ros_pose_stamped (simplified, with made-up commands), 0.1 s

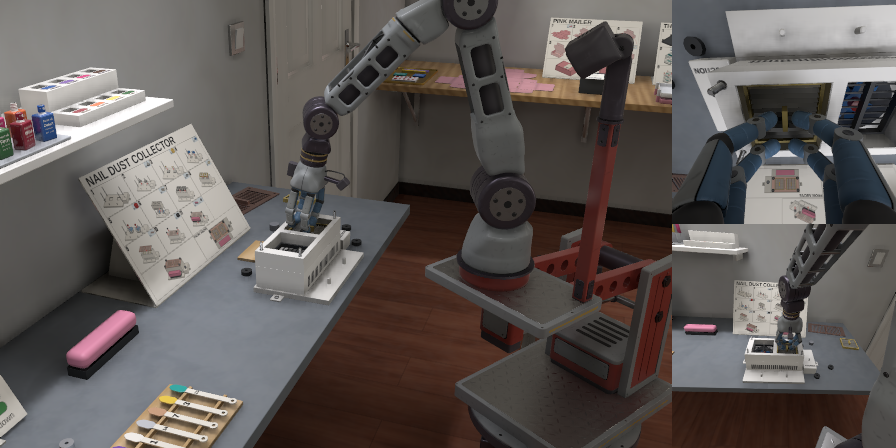R 659 -281 880, 10 -16 -98, 84 55 0, 15, tips 18 -15 146, 18 16 146, -18 12 146, -18 -12 147. Base. Camera 1489 954 1530, -55 -73 -40, -80 60 0
pose: {position: {x: 0.6585, y: -0.2808, z: 0.8804}, orientation: {x: 0.473, y: 0.876, z: -0.045, w: 0.082}}
gripper: {position: 0.0150}
thumb: {thumb_x: 0.0183, thumb_y: -0.0145, thumb_z: 0.1463}
index: {index_x: 0.0184, index_y: 0.0165, index_z: 0.1461}
middle: {middle_x: -0.0184, middle_y: 0.0124, middle_z: 0.1465}
ring: {ring_x: -0.0184, ring_y: -0.0125, ring_z: 0.1466}
base: {forward: 0.0000, left: 0.0000, turn_left: 0.000}

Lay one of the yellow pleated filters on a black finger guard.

pose: {position: {x: 0.6585, y: -0.2808, z: 0.8802}, orientation: {x: 0.473, y: 0.876, z: -0.045, w: 0.082}}
gripper: {position: 0.0205}
thumb: {thumb_x: 0.0183, thumb_y: -0.0172, thumb_z: 0.1463}
index: {index_x: 0.0184, index_y: 0.0199, index_z: 0.1463}
middle: {middle_x: -0.0184, middle_y: 0.0154, middle_z: 0.1466}
ring: {ring_x: -0.0184, ring_y: -0.0156, ring_z: 0.1467}
